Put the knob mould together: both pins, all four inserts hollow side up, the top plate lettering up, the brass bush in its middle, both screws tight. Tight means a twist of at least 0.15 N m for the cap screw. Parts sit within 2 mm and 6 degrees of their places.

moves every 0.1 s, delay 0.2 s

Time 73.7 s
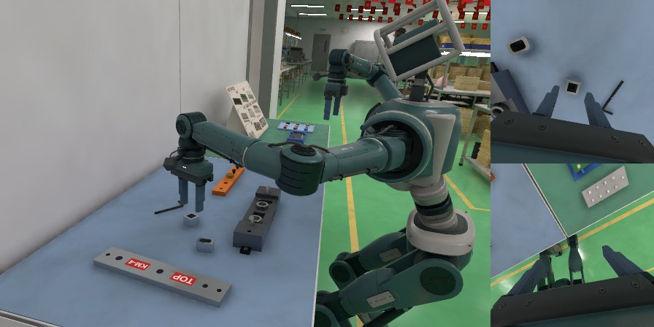C519 R587562571500600500551500586110e643524620 L472605452500600500424500565049e531558406

L500512499
L500508500500501500460
L500504500500501500460
L500502500500500500460
L500501500500500500461
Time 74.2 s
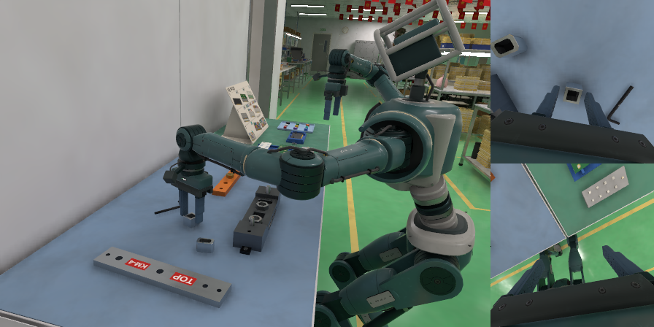C519 R587562571500600500551500586110e643524620 L471612451500600500425500566044e531560405

hold
hold
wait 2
L500489500
L501477500
L504470501
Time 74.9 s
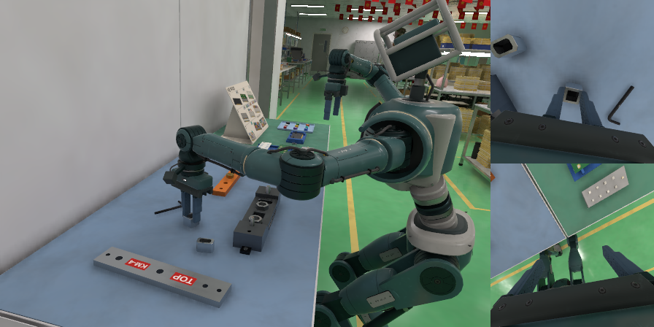C519 R587562571500600500551500586110e643524620 L471612451500600500425500566029e531560405

L507469501
L512472502
L518476503500498500500
L525481503500494500500
L532485504500489499500
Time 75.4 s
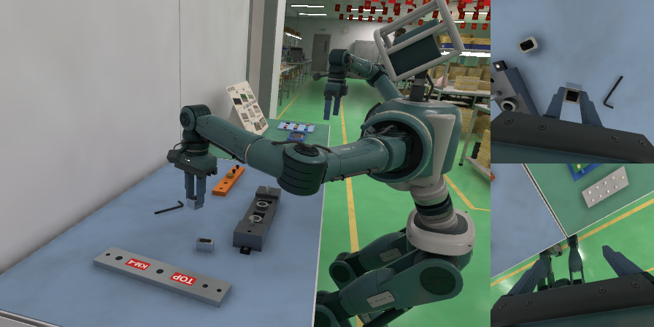C519 R587562571500600500551500586110e643524619 L475598451500600500425500566029e532557404

L542491506501484499500
L550496507501481500500
L552499507500481500500
L549501507500483499500
L539505506501486499500
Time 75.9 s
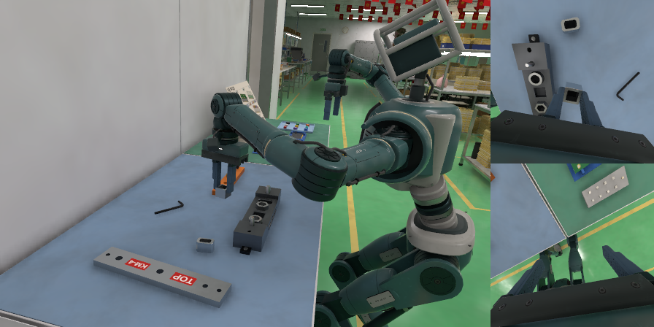C519 R587562571500600500551500586110e643524620 L495591453499600500411499547029e540556395

L529509504501490499500
L520515503500495499500
L513520502
L507521501
L502518500
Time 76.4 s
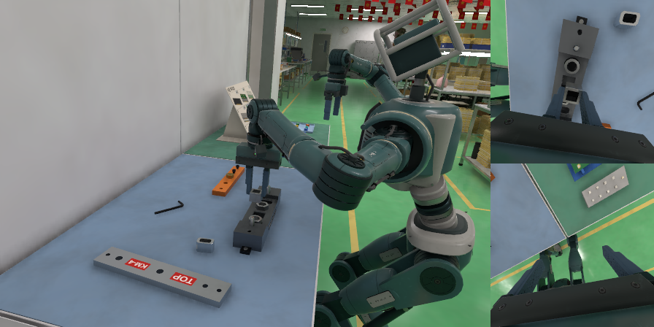C519 R587562571500600500551500586110e643524619 L515595455500600500403500526029e547556389

L500510500
L500503500
L500500500
hold
hold
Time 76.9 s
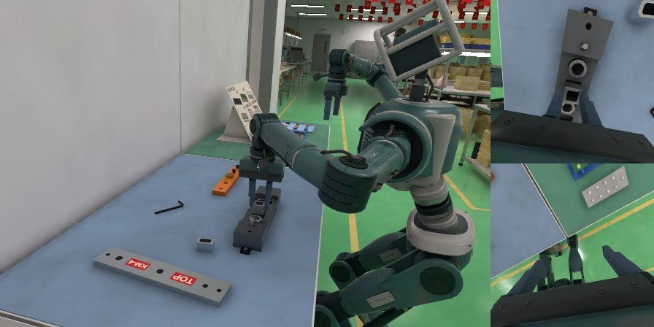C519 R587562571500600500551500586110e643524619 L516603455500600500403500526029e549557387

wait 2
L500500500
L500502500
L500503500
L500502500
L500503500
L500504500
L500504500
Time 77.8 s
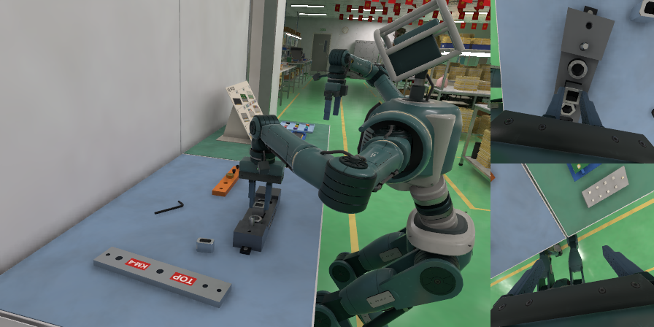C519 R587562571500600500551500586110e643524620 L516604455500600500403500526029e549557387

L500504500
L500504500
L500504500
L500504500
L500504500
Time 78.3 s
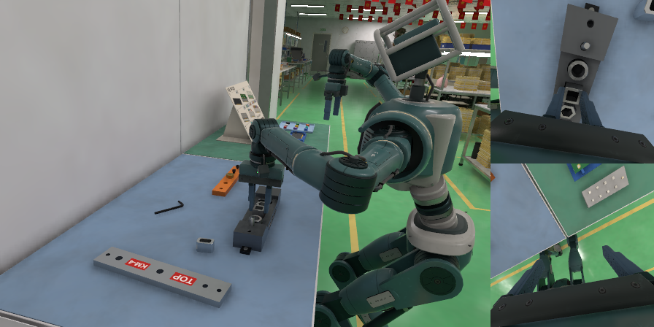C519 R587562571500600500551500586110e643524620 L516606455500600500403500526029e549557387

L500504500
L500504500
L500503500
hold
hold
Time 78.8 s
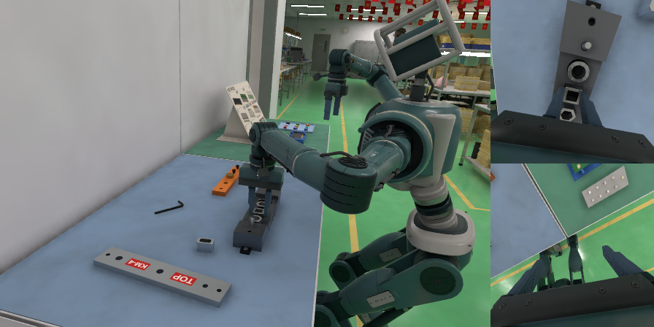C519 R587562571500600500551500586110e643524620 L516608455500600500403500526029e549557387

L500500500
hold
hold
hold
L500500500500500500513
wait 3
L500496500
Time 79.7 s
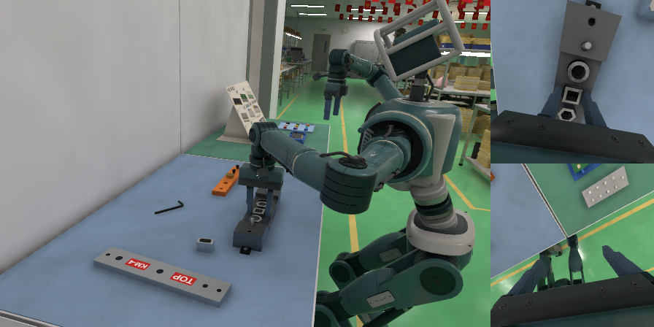C519 R587562571500600500551500586110e643524620 L516608455500600500403500526042e549557387

L499485500
L496475497
L491472490
L484476481500499500506
L474486471500498500500
